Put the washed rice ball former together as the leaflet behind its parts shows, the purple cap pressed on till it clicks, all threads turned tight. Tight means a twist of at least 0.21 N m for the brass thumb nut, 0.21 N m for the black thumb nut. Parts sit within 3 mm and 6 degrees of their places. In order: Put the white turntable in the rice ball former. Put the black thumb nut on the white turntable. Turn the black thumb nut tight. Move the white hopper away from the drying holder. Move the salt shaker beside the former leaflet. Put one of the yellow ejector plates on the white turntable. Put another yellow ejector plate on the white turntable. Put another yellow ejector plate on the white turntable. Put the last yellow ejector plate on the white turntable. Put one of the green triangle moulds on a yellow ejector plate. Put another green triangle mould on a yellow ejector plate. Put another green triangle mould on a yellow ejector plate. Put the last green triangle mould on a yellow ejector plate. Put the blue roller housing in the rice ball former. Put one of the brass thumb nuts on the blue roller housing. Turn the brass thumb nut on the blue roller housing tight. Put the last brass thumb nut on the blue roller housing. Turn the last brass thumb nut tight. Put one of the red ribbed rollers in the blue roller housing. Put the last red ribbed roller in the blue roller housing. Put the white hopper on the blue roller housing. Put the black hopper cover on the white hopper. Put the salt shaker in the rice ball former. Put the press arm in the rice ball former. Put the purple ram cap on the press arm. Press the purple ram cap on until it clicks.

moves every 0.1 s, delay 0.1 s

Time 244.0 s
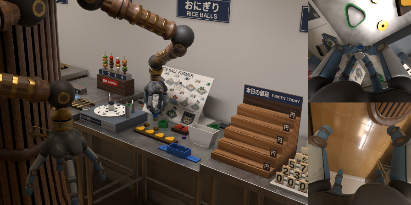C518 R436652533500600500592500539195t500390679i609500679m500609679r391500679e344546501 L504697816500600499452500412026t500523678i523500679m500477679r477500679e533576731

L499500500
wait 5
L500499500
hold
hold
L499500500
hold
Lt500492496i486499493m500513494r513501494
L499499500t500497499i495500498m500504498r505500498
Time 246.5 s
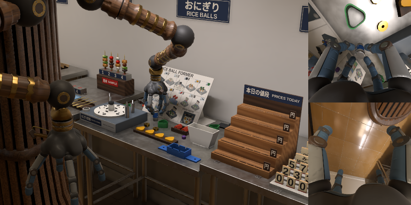C518 R436652533500600500592500539195t500390679i609500679m500609679r391500679e344546501 L504697816500600500452500412045t500533679i533500679m500467679r467500679e533576731

L499487500e505490498
L497479497500496500500e507485495
L494474491500491500500e509481491
L491476483500484500500e510478489
L486483476500476501500e510477488
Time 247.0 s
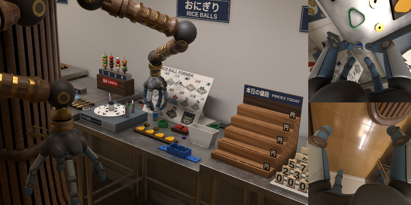C518 R436652533500600500592500539195t500390679i609500679m500609679r391500679e344546501 L503688814501600500458500409053t500537679i536500679m500464679r464500679e536569729

L484490471500472501500e509478488
L483494469499471500500e507481491
L483497469499471500500e506482492
L483500468499471500500e505483494
L482502468500470500500e505482496
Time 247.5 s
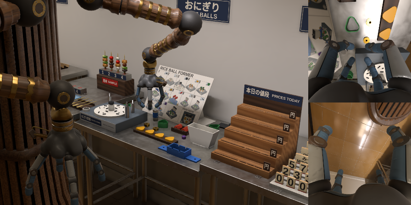C518 R436652533500600500592500539195t500390679i609500679m500609679r391500679e344546501 L495683798500600501509501400053t500537679i536500679m500463679r464500679e541558723

L483502469500471500500
L484502471499473501500e503490493
L485502474499476501500e501500486
L488502478499480500500e500503487
L490503482499483500500e499506487
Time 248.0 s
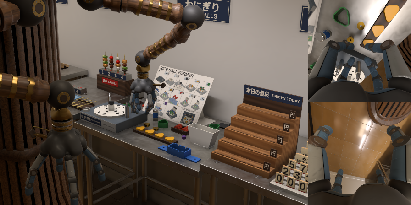C518 R436652533500600500592500539195t500390679i609500679m500609679r391500679e344546501 L486684781500600501559501419053t500537679i536500679m500463679r464500679e543552719

L492504488500487500500e499507487
L494505491500492500500e498508490
L497504496499496500500e499505494
L499503500e499503499
Le500501500
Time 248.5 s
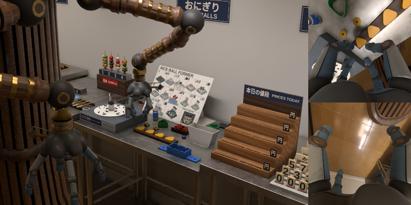C518 R436652533500600500592500539195t500390679i609500679m500609679r391500679e344546501 L483686774500600500575501434053t500537679i536500679m500463679r464500679e542556713

L499501501
hold
hold
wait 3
L499501502
hold
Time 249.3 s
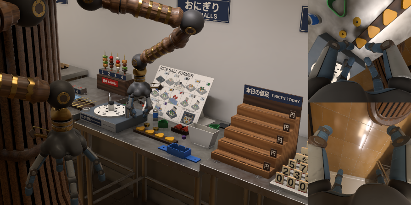C518 R436652533500600500592500539195t500390679i609500679m500609679r391500679e344546501 L483686774500600500575500434053t500537679i536500679m500463679r464500679e542556713

L499500501
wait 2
Lt500491502i501500500m500507500r499500500
Lt500488500
Lt500479492m500508500
Lt500473484
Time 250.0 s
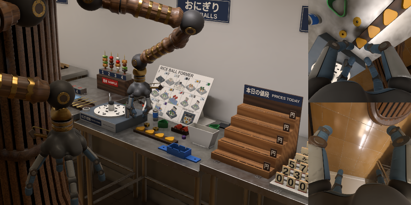C518 R436652533500600500592500539195t500390679i609500679m500609679r391500679e344546501 L483686774500600500575500434042t500530680i537500679m500468679r463500679e542557714

Lt500475484m500503500
Lt500480487
Lt500483488
Lt500484488
Lt500484483
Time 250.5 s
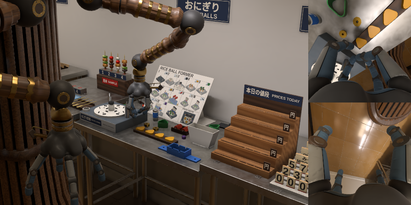C518 R436652533500600500592500539195t500390679i609500679m500609679r391500679e344546501 L483686774500600500575500434002t500494660i537500679m500472679r463500679e542557714

Lt500484479
Lt500485481
Lt500487481
Lt500496496m500507500
Lt500496490m500513494
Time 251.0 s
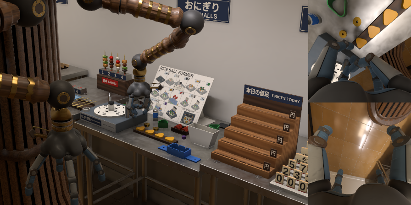C518 R436652533500600500592500539195t500390679i609500679m500609679r391500679e344546501 L483686775500600500575500434000t500470632i537500679m500472679r463500679e542557714

Lm500514493
Lm500514492
Lm500514492
Lm500513491
Lm500513491
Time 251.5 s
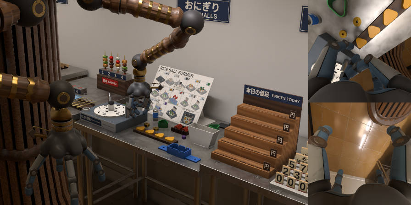C518 R436652533500600500592500539195t500390679i609500679m500609679r391500679e344546501 L483686774500600500575500434000t500466622i537500679m500490671r463500679e542557714

Lm500512490
Lt500499500m500512490
Lt500499499m500512490
Lm500511490
Lm500511490
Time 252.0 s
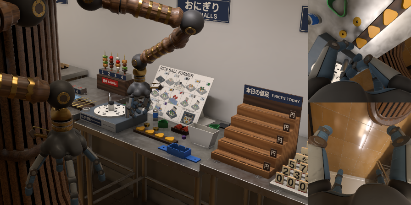C518 R436652533500600500592500539195t500390679i609500679m500609679r391500679e344546501 L483686774500600500575500434000t500467620i537500679m500499663r463500679e542557714

Lt500499502m500511489
L499502501m500511489
L500509501m500510489
L500518501m500510489
L499523501501500499500m500510489
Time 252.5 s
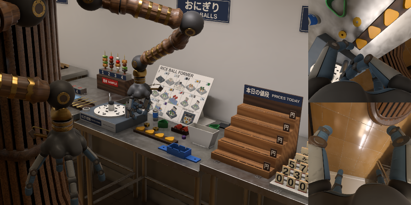C518 R436652533500600500592500539195t500390679i609500679m500609679r391500679e344546501 L483689775499600500575500434000t500467619i537500679m500504655r463500679e541558714

L500524501t500499501m500510489e493522493
L499520500m500509489e492522489
L499514500m500509489e493518489
L500507500t500499502m500509489e496510493
Lt500499503m500509489e499503497
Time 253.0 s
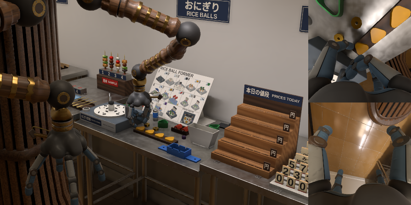C518 R436652533500600500592500539195t500390679i609500679m500609679r391500679e344546501 L483700774500600501575500434000t500467617i537500679m500506649r463500679e538569710

L500500501t500499504m500508489
Lt500499505m500508490
hold
L499500501
L500501500t500500501m500505495
L505505494499500500500m500505495
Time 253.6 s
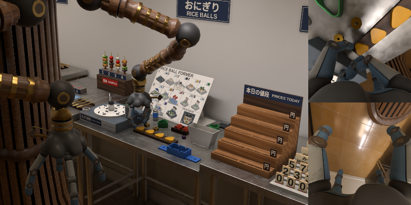C518 R436652533500600500592500539195t500390679i609500679m500609679r391500679e344546501 L483700774500600501575500434000t500466617i537500679m500506645r463500679e537570710

L509509488
L508510490t500500502e498503486
L503509495e495509486
L500507498t500499503e494511488
L499506501t500499504e494511490
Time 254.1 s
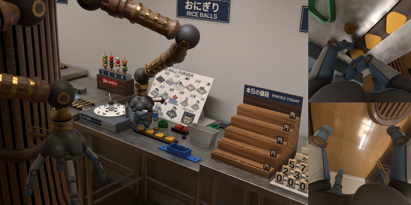C518 R436652533500600500592500539195t500390679i609500679m500609679r391500679e344546501 L486704770500600500575500434000t500467616i537500679m500507645r463500679e536571705

L495503505t500499505e496509497
L491501507
L490500508t500500501
L491500509t500501501m500505495
L495500508i500499500
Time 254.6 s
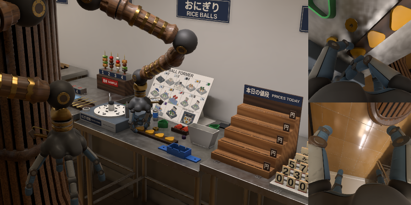C518 R436652533500600500592500539195t500390679i609500679m500609679r391500679e344546501 L483706772500600500575500434000t500466617i538500679m500506646r463500679e534576704

L500500506t500500502
hold
L501500501t500499504
hold
Lt500499505i500501500
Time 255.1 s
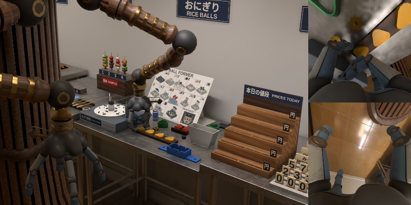C518 R436652533500600500592500539195t500390679i609500679m500609679r391500679e344546501 L483706775500600500575500434000t500466616i537499679m500507644r463500679e534577706

Li496501501r504500501
Lt500501502
Lt500501501i492500497r508500497
Li491500497r509500497
Lt500500502i492500496r508500496
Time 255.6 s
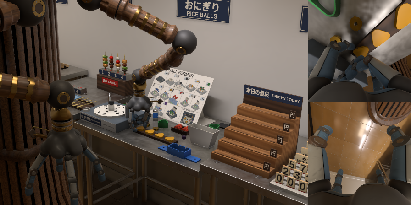C518 R436652533500600500592500539195t500390679i609500679m500609679r391500679e344546501 L483705774500600500575500434000t500467616i533500679m500507645r467500679e534577706

Lt500500503i492500497r508500497
Lt500499504
Li492499497m500504496
Lt500499506
Lt500500505
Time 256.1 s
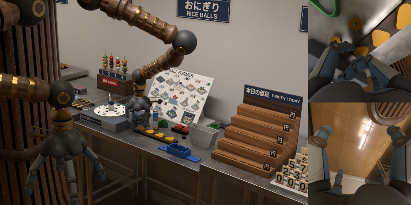C518 R436652533500600500592500539195t500390679i609500679m500609679r391500679e344546501 L483706774500600500575500434000t500466616i531500678m500507645r469500678e534577706

Lt500501502i492500497
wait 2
L499498501
L499495501
L499493501
L499491501
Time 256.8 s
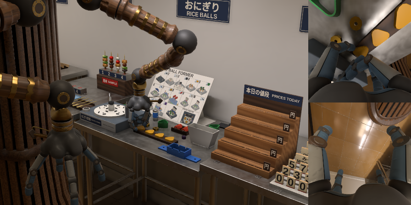C518 R436652533500600500592500539195t500390679i609500679m500609679r391500679e344546501 L483704774500600500575500434000t500467616i531500678m500507644r469500678e534577706

L500490501
L500487501
L499478501
L499468502499499500500
L495457504499496500500e512470505
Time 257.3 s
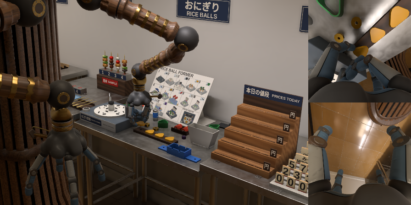C518 R436652533500600500592500539195t500390679i609500679m500609679r391500679e344546501 L483697774500600500575500434000t500467616i531500678m500507645r469500678e536572704

L491449508500492500500e513465512
L484447514500488500500e512465522
L476449520499484501500
L467458528499481501500
L460468534499479500500
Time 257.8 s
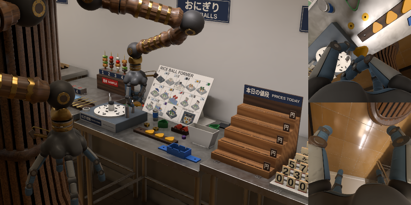C518 R436652533500600500592500539195t500390679i609500679m500609679r391500679e344546501 L476669780500600500586500448000t500467616i531500678m500508644r469500678e542555714

L455478538499477500500e492493570
L452487540500476500500e485498572
L452497541500477500500e479503570
L452506539500477500500e473508566
L454516537500477501500e469513559
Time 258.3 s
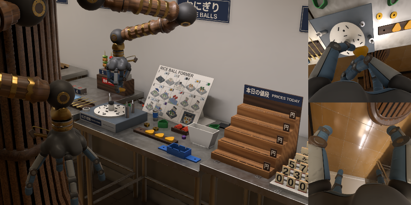C518 R436652533500600500592500539195t500390679i609500679m500609679r391500679e343546501 L452659800501600499599499489000t500467616i531500678m500507644r469500678e535553752

L457524535501478501500e466516552
L465532529501481501500e468517541
L473537522501485500500
L483537513501490500500
L492533506501494501500
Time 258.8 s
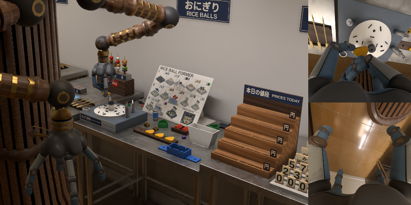C518 R436652533500600500592500539195t500390679i609500679m500609679r391500679e344546501 L431673818501600499596500528000t500467616i531500678m500508644r469500678e517561780

L498526502
L499518500
L500511500
L499505500
hold
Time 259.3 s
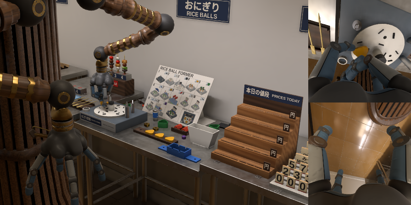C518 R436652533500600500592500539195t500390679i609500679m500609679r391500679e344546501 L429686819500600499594501533000t500467616i531500678m500507644r469500678e513570781

hold
L500500500
hold
hold
hold
hold
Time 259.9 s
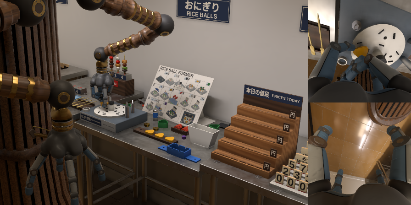C518 R436652533500600500592500539195t500390679i609500679m500609679r391500679e344546501 L429687819500600500594501533000t500467615i531500678m500508644r469500678e513570780

hold
hold
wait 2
L499500499500500499500
L499502499499499498500
L499503499499499498500e495498507
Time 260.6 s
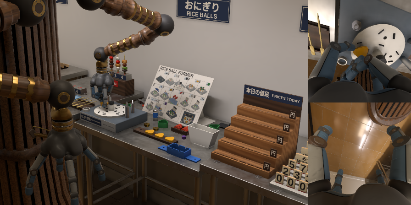C518 R436652533500600500592500539195t500390679i609500679m500609679r391500679e344546501 L429687819500600500594500533000t500467616i531500678m500508644r469500678e513570781

L499503500
L499503500
L499503500
L499502500
L499502500
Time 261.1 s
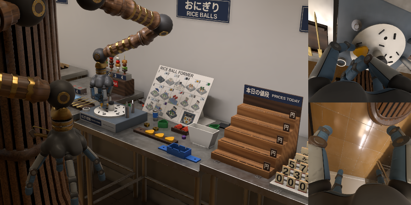C518 R436652533500600500592500539195t500390679i609500679m500609679r391500679e344546501 L429689819502600499594499534000t500467616i531500678m500508644r469500678e511570782

hold
hold
hold
Li504500499m500504495r496500499
Lt500499504
hold
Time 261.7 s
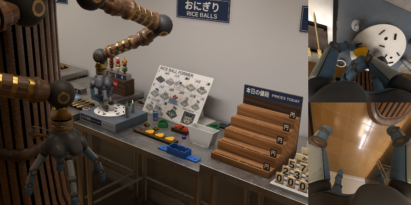C518 R436652533500600500592500539195t500390679i609500679m500609679r391500679e344546501 L429689819502600499594499534000t500467616i533500677m500508644r467500678e511570782

Lt500499505i505500500m500504496r495500500
Lt500499506i505500501r494500501
Lt500500506i504500502m500504497
Lt500501502r498500501
Lm500505496r499500501
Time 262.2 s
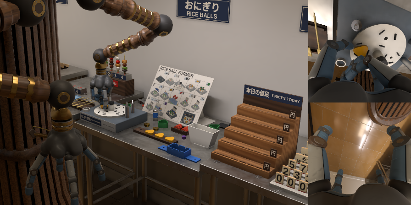C518 R436652533500600500592500539195t500390679i609500679m500609679r391500679e344546501 L429689819502600499594499534000t500466616i539500679m500507645r460500678e511570782

hold
Lm500505495
Lt500500503
Lt500499504
L499499500t500499505
L499494500
L500487500
L501477499t500501502
L503468497500502500500m500505495e511480498
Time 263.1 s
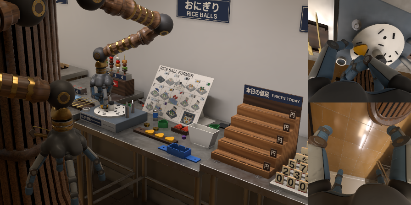C518 R436652533500600500592500539195t500390679i609500679m500609679r391500679e344546501 L429686819502600499594499534000t500466616i539500679m500507645r460500679e512569782

L512461489500507500500e520476488
L524459479500512500500e530476473
L536467470499517500500t500499503e537480457
L544479463499519500500t500499504e539484444
L548490459500520500500t500499505m500504496e536488436
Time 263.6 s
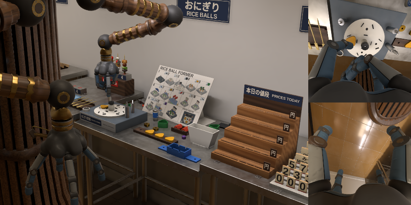C518 R436652533500600500592500539195t500390679i609500679m500609679r391500679e344546501 L439667811501600499599499517000t500467616i539500679m500508644r460500679e525557770

L549499458500520500500e531491431
L548506459499520500500t500500506e524494430
L547512460499520500500t500500506e519494429
L546518461499520500500t500501502e512498430
L544523462500520500500m500505495e506501432
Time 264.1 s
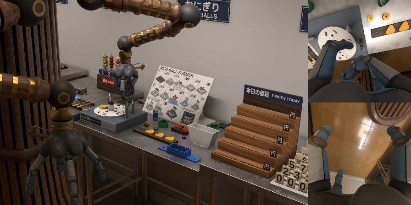C518 R436652533499600500592500539195t500390679i609500679m500609679r391500679e344546501 L467667787500600499598500478000t500466616i539500679m500507645r460500679e541552732

L543528464500519499500
L542531466500519499500
L537533470500518500500t500499503
L532534474500515500500t500499504m500504495
L524533481500511499500t500499505
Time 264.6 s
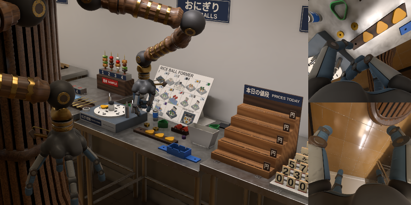C518 R436652533499600500592500539195t500390679i609500679m500609679r391500679e344546501 L490683767499600500583500444000t500467616i539500679m500508644r460500679e541556697

L515531488500507499500t500499506e485527471
L508525494500504499500m500504496e486527479
L503519498m500504496e492517493
L500511501t500501502m500504496
L499505502
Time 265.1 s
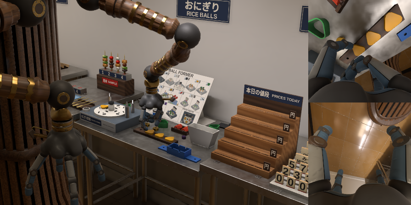C518 R436652533500600500592500539195t500390679i609500679m500609679r391500679e344546501 L499698761500600500575500434000t500465616i539500679m500506645r460500679e535567685

L499502501
hold
Lt500500503m500504496
Lt500500504m500504496
Lt500500505
Lt500500506
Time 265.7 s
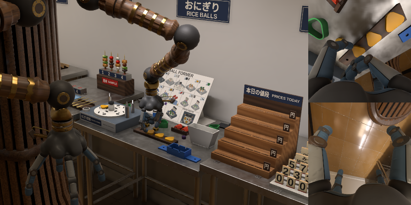C518 R436652533500600500592500539195t500390679i609500679m500609679r391500679e344546501 L499700761500600500575500434000t500466615i539500679m500507644r460500679e534568685

Lt500500505
Lt500500502
Lt500501502
L500501502
hold
Lt500500503m500504496
Lt500499504m500504496
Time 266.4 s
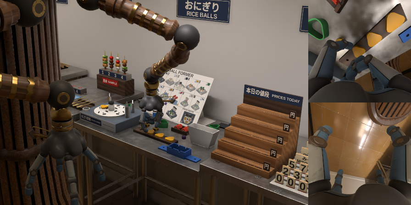C518 R436652533500600500592500539195t500390679i609500679m500609679r391500679e344546501 L499700761500600500575500434000t500467615i539500679m500508644r460500679e534568686

Lt500499505
Lt500499506i498500500r503500500
hold
hold
Lt500501502m500504496
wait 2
Lm500504496
Lt500500503m500504496
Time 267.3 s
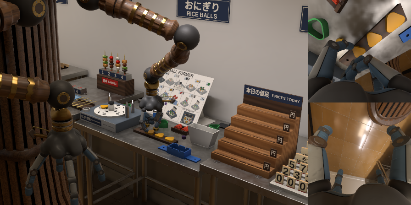C518 R436652533500600500592500539195t500390679i609500679m500609679r391500679e344546501 L499700761500600500575500434000t500466616i538500679m500507644r463500679e534568686

Lt500500504m500504496
Lt500500505
Lt500499506m500504496
Lt500500505
Lt500501502
L495502503m500505496
L486507507
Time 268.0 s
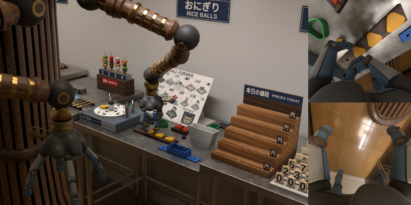C518 R436652533500600500592500539195t500390679i609500679m500609679r391500679e344546501 L499700761500600500575500434000t500466616i538500679m500507645r463500679e534568686

L484510509499501500500m500504496
L490510506t500499503m500505495
L496508503500500500500t500499504
L498507501t500499505
L502504499
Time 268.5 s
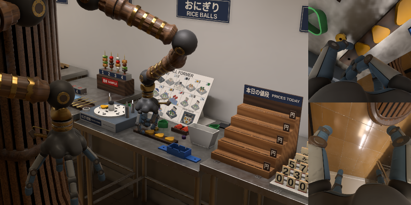C518 R436652533500600500592500539195t500390679i609500679m500609679r391500679e343546501 L493704763500600499575500433000t500466616i538500679m500508644r463500679e533574689

L506501496t500499506
L508500493
L508500492t500501502m500505495
L507500495m500505495
L505500501i499501500
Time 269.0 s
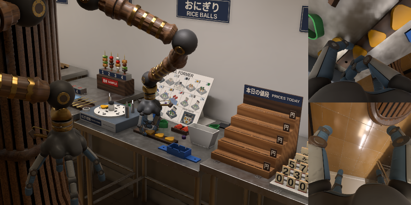C518 R436652533500600500592500539195t500390679i609500679m500609679r391500679e344546501 L497705760500600500575500434000t500466616i538500679m500507645r463500679e533573686

L503500504i499500500
Lt500499503m500505495
L500500502t500499504
Lt500499505
Lt500499506
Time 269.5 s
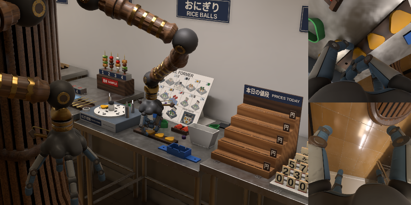C518 R436652533500600500592500539195t500390679i609500679m500609679r391500679e344546501 L498705761500600500575500434000t500466616i537500679m500508644r463500679e533572686

Lt500500505i496500500r504500500
Lt500501502i492500497m500505495r508500497
Li492500497m500505495r508500497
Li492500497r508500497
Li492500496r508500496
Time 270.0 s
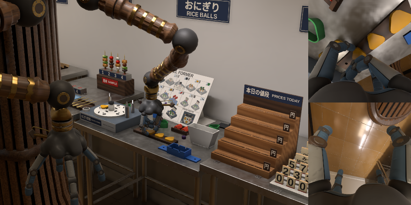C518 R436652533500600500592500539195t500390679i609500679m500609679r391500679e344546501 L498705761500600500575500434000t500467616i532500677m500508644r468500677e533572686

Lt500499503m500505495
Lt500499504
Lt500499505
hold
Lt500499506
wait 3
